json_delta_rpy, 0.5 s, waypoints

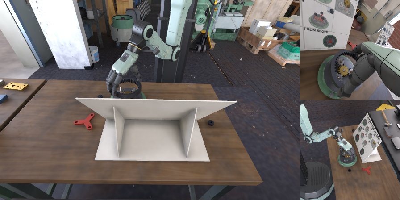R 467 -237 91, 0 0 -100, 76 -65 0, 115, tips 20 -22 143, 27 134 144, 5 134 146, -16 127 145. Base. Camera 1006 -88 511, -74 -5 -68, -10 99 4

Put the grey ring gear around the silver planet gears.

{"arm": {"position": {"x": -0.3, "y": 1.3, "z": -24.4}, "rotation": {"roll": 0.1, "pitch": 0.1, "yaw": 0.5}, "thumb": {"thumb_x": -4.0, "thumb_y": 18.0, "thumb_z": 4.0}, "index": {"index_x": -0.8, "index_y": -19.5, "index_z": 5.7}, "middle": {"middle_x": 0.5, "middle_y": -12.9, "middle_z": 2.0}, "ring": {"ring_x": 0.8, "ring_y": -4.1, "ring_z": 0.9}}}
